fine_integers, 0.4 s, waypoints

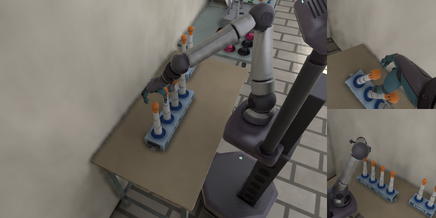R 450 281 1087, 0 1 -100, 84 55 0, 71, tips 15 4 124, 24 90 126, 6 89 125, -10 40 62, -21 39 56. Base. Camera -74 784 1884, 44 -47 -77, -77 -64 -6
44959,28122,108682,-14891,-27579,-57,7077,1526,363,12430,2412,8973,12559,614,8907,12522,-1027,4018,6203,-2148,3928,5574,0,0,0

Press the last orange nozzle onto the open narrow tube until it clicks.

37987,23129,113677,-14862,-27721,20,7083,1530,436,12440,2338,8977,12572,641,8947,12503,-1025,4032,6511,-2112,3942,5789,-44,-45,0
